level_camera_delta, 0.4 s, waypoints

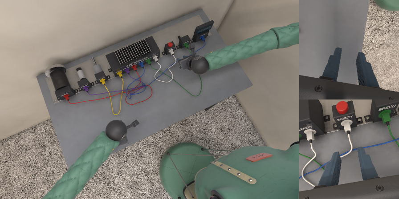R 198 1013 538, -28 76 58, 90 0 43, 31. L -130 993 88, 0 100 0, 28 0 -96, 28. Base. Camera 1141, 1 96 27, 100 -1 0

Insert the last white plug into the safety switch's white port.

R530456438500500499500 L500500500500500500500 B500500500
